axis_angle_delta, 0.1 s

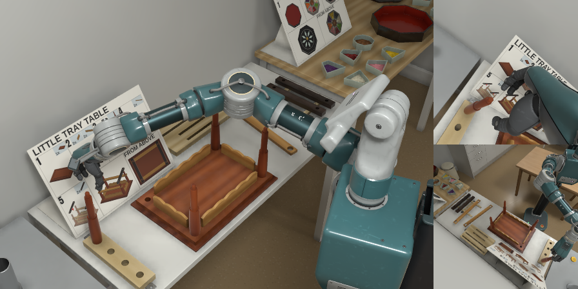R 732 -41 270, -2 0 -100, 94 -34 -2, 50, tips 15 14 124, 24 79 125, 6 79 126, -10 40 66, -22 39 60. Base. Camera 66 808 1308, 26 -70 -66, -94 -35 1

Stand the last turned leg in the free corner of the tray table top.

position: 1.6 0.6 -1.3; rotation: -0.07 -0.99 -0.11 0.5; gripper: 5.0; thumb: 0.0 0.1 0.0; index: 0.0 0.0 0.0; middle: 0.0 0.0 0.0; ring: 0.0 0.0 0.0; little: 0.0 0.0 0.0
